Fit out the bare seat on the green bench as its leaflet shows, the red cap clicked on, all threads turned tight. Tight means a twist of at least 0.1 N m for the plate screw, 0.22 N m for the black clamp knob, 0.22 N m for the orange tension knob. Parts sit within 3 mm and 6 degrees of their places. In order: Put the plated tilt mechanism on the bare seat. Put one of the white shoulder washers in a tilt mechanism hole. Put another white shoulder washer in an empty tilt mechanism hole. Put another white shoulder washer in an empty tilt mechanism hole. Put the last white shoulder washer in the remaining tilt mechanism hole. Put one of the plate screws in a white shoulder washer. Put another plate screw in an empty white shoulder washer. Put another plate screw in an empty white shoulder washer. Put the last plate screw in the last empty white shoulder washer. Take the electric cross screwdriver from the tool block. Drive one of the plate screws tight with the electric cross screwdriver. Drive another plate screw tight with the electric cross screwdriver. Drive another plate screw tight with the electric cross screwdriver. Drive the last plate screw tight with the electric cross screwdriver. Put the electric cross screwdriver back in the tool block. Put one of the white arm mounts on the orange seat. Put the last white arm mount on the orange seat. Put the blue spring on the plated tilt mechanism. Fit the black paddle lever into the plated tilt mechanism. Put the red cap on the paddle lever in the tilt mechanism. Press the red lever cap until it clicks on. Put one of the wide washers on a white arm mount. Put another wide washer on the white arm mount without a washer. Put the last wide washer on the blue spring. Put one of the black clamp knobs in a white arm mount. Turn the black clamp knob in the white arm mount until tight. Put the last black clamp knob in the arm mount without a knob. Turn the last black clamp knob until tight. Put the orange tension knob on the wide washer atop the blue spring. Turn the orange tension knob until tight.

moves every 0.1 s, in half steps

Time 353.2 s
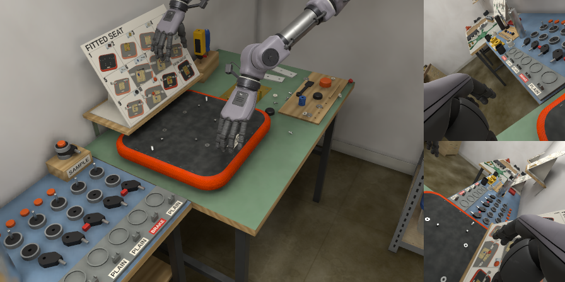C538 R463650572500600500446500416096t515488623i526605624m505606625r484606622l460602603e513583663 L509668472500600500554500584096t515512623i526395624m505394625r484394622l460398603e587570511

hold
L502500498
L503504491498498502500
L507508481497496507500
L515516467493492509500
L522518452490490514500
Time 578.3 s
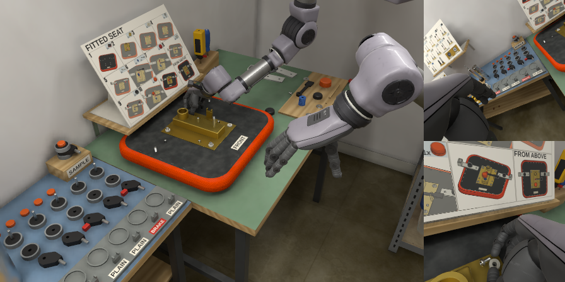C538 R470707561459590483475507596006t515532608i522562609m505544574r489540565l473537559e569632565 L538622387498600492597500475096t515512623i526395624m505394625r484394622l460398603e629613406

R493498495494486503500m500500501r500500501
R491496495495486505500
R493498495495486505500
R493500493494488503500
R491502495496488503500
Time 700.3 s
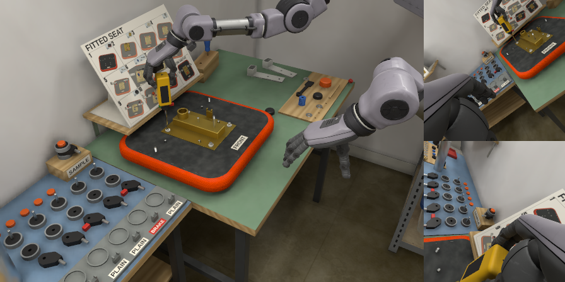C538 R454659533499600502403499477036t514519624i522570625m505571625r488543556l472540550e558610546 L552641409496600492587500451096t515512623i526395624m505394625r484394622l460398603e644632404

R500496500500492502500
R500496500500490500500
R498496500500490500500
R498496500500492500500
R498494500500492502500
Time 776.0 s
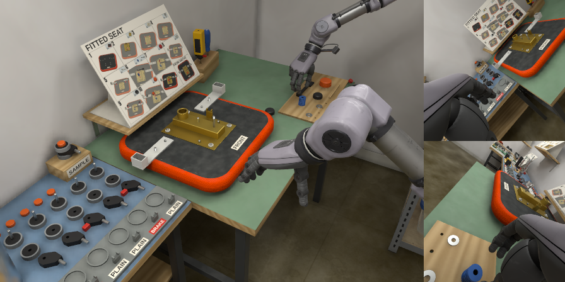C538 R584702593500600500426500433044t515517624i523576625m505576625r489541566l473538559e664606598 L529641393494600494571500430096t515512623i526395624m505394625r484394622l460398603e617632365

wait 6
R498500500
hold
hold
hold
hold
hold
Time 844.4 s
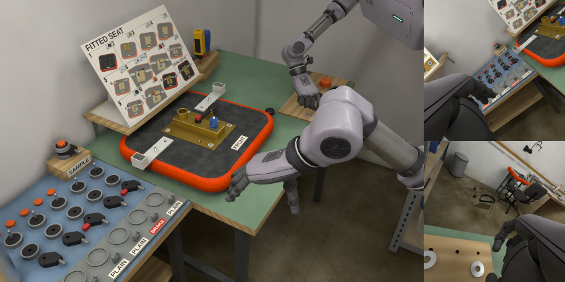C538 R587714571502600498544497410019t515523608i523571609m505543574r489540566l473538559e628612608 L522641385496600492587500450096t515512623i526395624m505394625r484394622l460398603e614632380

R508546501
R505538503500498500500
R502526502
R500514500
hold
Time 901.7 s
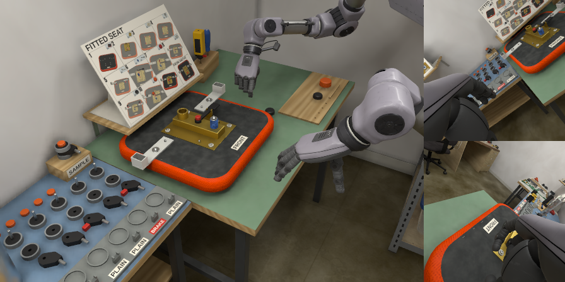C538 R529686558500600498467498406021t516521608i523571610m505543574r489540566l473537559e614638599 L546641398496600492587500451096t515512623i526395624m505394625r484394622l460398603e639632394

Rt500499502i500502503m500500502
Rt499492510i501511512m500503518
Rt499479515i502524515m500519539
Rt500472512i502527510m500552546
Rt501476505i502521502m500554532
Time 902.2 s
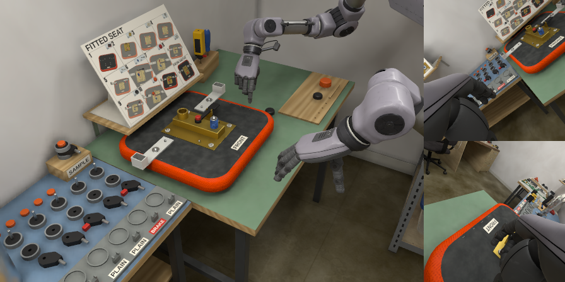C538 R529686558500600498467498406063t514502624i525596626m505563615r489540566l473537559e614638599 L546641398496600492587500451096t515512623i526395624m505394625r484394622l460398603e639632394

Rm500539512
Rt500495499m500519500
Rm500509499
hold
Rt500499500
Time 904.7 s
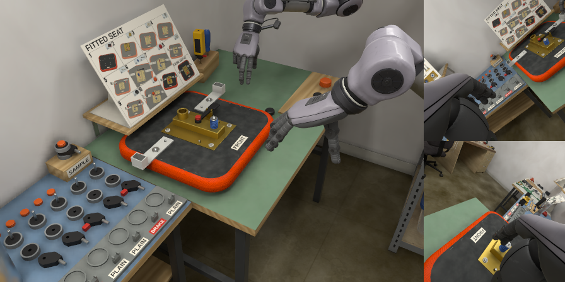C538 R527667559500600498463498407096t515488623i526604625m505606626r489540566l473537559e613618598 L538621399496600493585500448096t515512623i526395624m505394625r484394622l460398603e633612392

B539514461
B547517453
B554518447
R498500500 B559519442
B563520438
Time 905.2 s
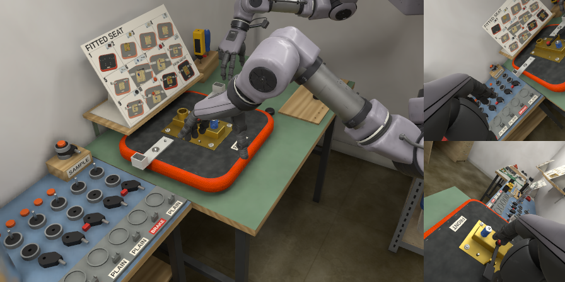C538 R514667567499600498446498416096t515488623i526604625m505606626r489540566l473537559e606618589 L494621407494600493574500433096t515512623i526395624m505394625r484394622l460398603e589612383

B564521437
B562521440
B558519443
B554518446
B549516451
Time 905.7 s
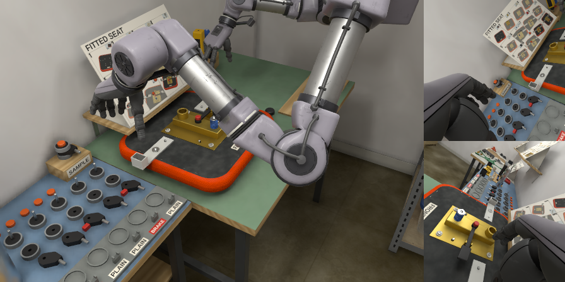C538 R500666578499600498429498429096t515488623i526604625m505606626r489540566l473537559e596618579 L447621426493600495558500418096t515512623i526395624m505394625r484394622l460398603e533612382

B541514460
B532511469
B520507480
B509503490
hold
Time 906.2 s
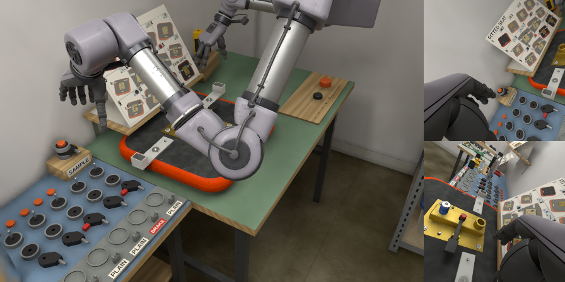C538 R496666583499600498423498436096t515488623i526604625m505606626r489540566l473537559e590618576 L430621437493600495550500414096t515512623i526395624m505394625r484394622l460398603e508612386

hold
hold
hold
hold
R504502501t500502501i500499500
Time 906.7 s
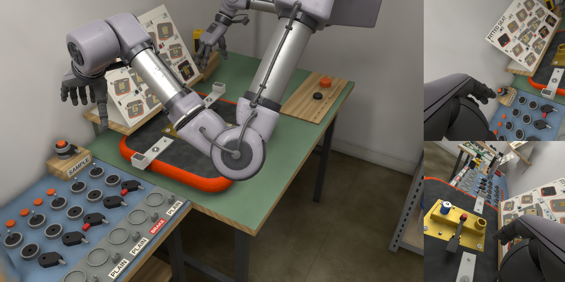C538 R496667583499600498424498436096t515488623i526604625m505606626r489540566l473537559e590618576 L431621437492600496551500414096t515512623i526395624m505394625r484394622l460398603e508612386

R523508504500496500500t500506502i500496501m500496500
R548514510500492500500t500508501i499494500m500493500
R574522516500488500500t500510501i499493499m500490500
R591530519500486500500t500511500i499494499m500489500
R601534521500486500500t500510500i499493499m500489500
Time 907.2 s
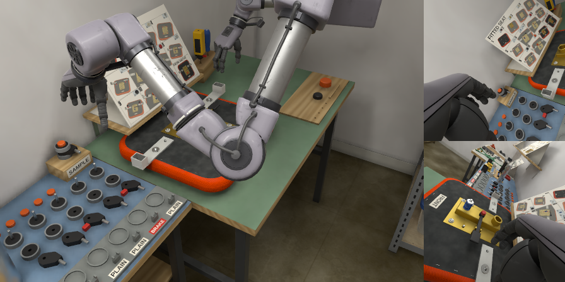C538 R514672586499600499430498429077t515502625i525593626m505594625r489540566l473537559e603609584 L430621437493600496551500414096t515512623i526395624m505394625r484394622l460398603e508612386

R605534522500484500500t500510500i499492500m500489500
R605534520500484500500t500504500i500496500m500495500
R603534521500484498500t500503500i500495500m500495500
R603534521500484498500t499500500i500499500m500499500
R601534521500484500500t500503500i500498500m500498500r500500498l500500498
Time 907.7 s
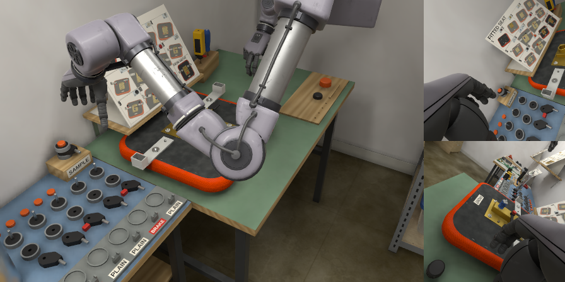C538 R542681592499600499441499419062t515508625i524585625m505585626r489540566l473537559e617589596 L430621437493600496551500414096t515512623i526395624m505394625r484394622l460398603e508612386

R603534521500484500500t500501500i500498500m500498500r500500501l500500501
R603534521500484500500i500499500r500500501l500500501
R601536521502484498500t500503500i500497500m500497500r500500499l500500499
R603536521502484498500t500499500i500499500m500499500r500501500l500501500
R603536519500484500500t500503500i500498500m500498500r500500499l500500499
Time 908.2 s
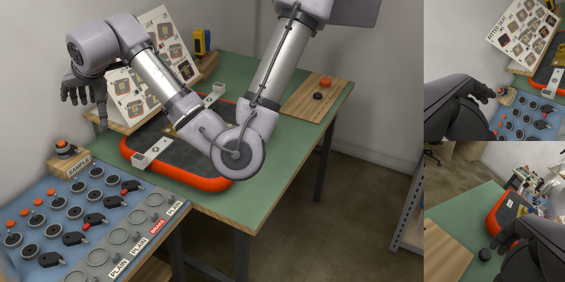C538 R569691597499600500454499411057t515510625i524583625m505582626r489540565l473538559e621579599 L430621437493600496551500414096t515512623i526395624m505394625r484394622l460398603e508612386

R603538521500484500500t500499500i500501500m500501500r500500501l500500501
R603538519500484498500
R598538517500484498500
R590536517502484498500
R576534515502488498500
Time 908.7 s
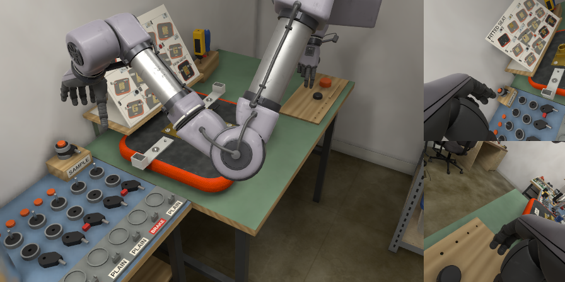C538 R595701602500600500467500406058t515510625i524583625m505583626r489540566l473538559e625583593 L430621437492600496551500414096t515512623i526395624m505394625r484394622l460398603e508612386

R553528511502492500500
R528518507500494500500
R515512504
R507506503
hold
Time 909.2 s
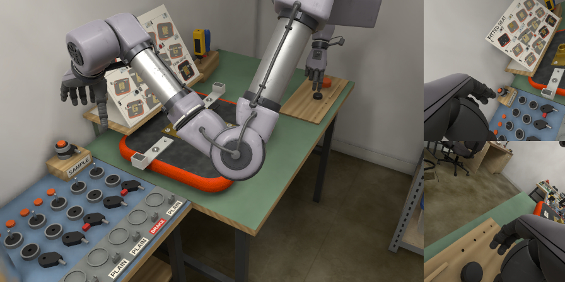C538 R602705603500600500470499405058t515510625i524583625m505583626r489540566l473538559e624588590 L430621437492600496551500414096t515512623i526395624m505394625r484394622l460398603e508612386

R500500500
hold
hold
R506522501
R512542498502500500500
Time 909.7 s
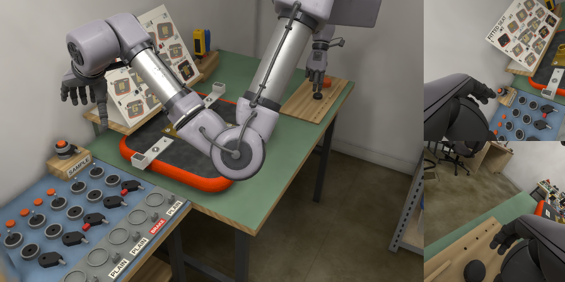C538 R603708603500600500470500405058t515510625i524583625m505583626r489540566l473538559e624590589 L430621437492600496551500414096t515512623i526395624m505394625r484394622l460398603e508612386

R511550494
R508544499
R504536501
R500528500
R500516498
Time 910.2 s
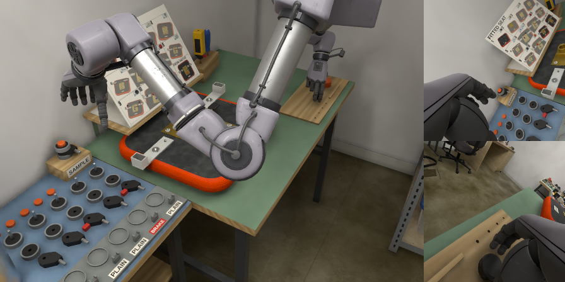C538 R604718602499600500470500405058t515510625i524583625m505583626r489540566l473538559e616603583 L430621437492600496551500414096t515512623i526395624m505394625r484394622l460398603e508612386

hold
hold
hold
Rt500501500i500498500m500498500
Rt500504500i500495500m500495500
Rm500495500
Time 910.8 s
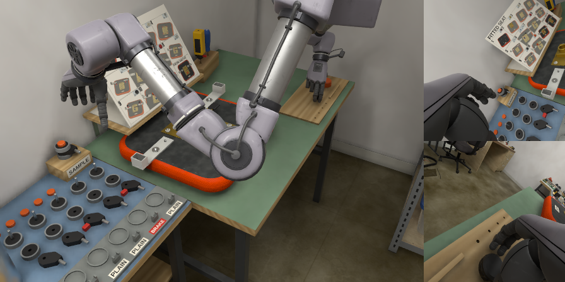C538 R604718602500600500470500405053t515512625i523580625m505580626r489540566l473538559e616603583 L430621437492600496551500414096t515512623i526395624m505394625r484394622l460398603e508612386

Rt500504500i500495500m500495500
Rt500504500i500495500m500495500
Rt500504500i500495500m500494500
Rt500504500i500495500m500494500
Rt500505500i500495500m500494500
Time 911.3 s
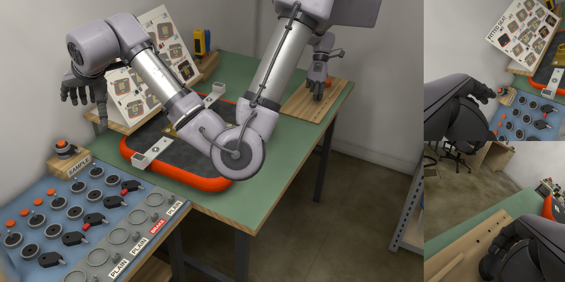C538 R604718602500600500470500405040t515518625i523573625m505572626r489540566l473538559e616603583 L430621437492600496551500414096t515512623i526395624m505394625r484394622l460398603e508612386

Rt500505500i499495500m500494500
Rt500505500i499495500m500494500
Rt500501500i499495500m500499500
Rt500503499i500499500m500498499
Rt501515497i500495498m500493497r500500499l500500499
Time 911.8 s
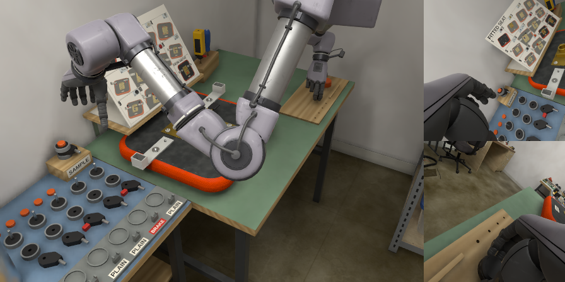C538 R604718602500600500470500405035t515519625i522568626m505569626r489540566l473538559e616603583 L430621437492600496551500414096t515512623i526395624m505394625r484394622l460398603e508612386

Rt502527493i499490497m500488495r500500497l500500497
Rt502525494i499489497
Rm500487496r500500497
Rr500500497l500500498
Rl500500498
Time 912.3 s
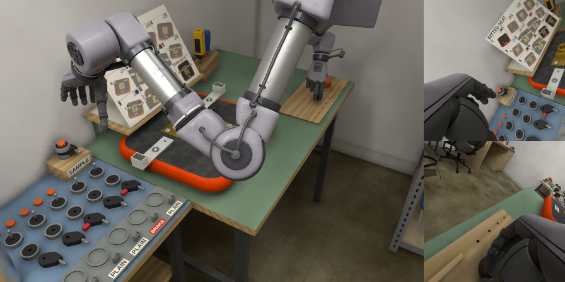C538 R604718602500600500470500405032t515521625i522568625m505568626r489540561l473538556e616603583 L430621437492600496551500414096t515512623i526395624m505394625r484394622l460398603e508612386

Rr500500497l500500498
R500498502l500500498
R500486502r500501497l500501498
R496474501
R475466496
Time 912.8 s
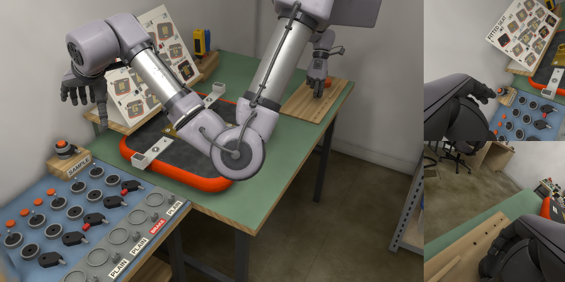C538 R603714603500600501470501405032t515521625i522568625m505568626r488541558l473539553e619600584 L431621437493600496551500414096t515512623i526395624m505394625r484394622l460398603e508612386

R448464491r500501498l500501498
R422464485
R408466483r500501499
R398468483l500501499
R396470484r500501500
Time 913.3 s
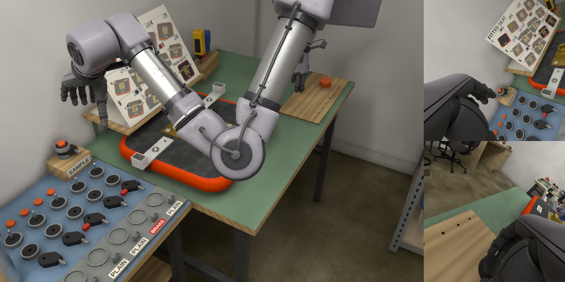C538 R580705599500600501470501405032t515521625i522568625m505568626r488542556l472540551e621594587 L430621437492600496551500414096t515512623i526395624m505394625r484394622l460398603e508612386

R395474482
R395476482
R395476482
R396476484
R396478484
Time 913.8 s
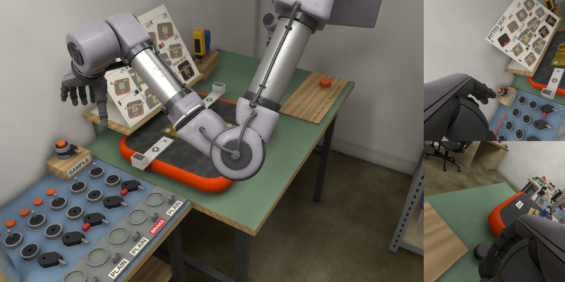C538 R552698594500600501470501405032t515521625i522568625m505568626r488543556l472540551e614602586 L431621437492600495551500414096t515512623i526395624m505394625r484394622l460398603e508612386

R393480482
R397482481
R395482482
R396484484
R394484484
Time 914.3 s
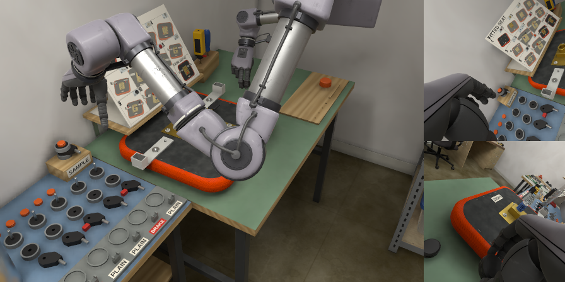C538 R524694590500600500470500405032t515521625i522568625m505568626r488543556l472540551e596615578 L431621437492600495551500414096t515512623i526395624m505394625r484394622l460398603e508612386

R393486482
R395488482t501523494
R395492482
R396494484t502525493i499489497m500487495
R406500484
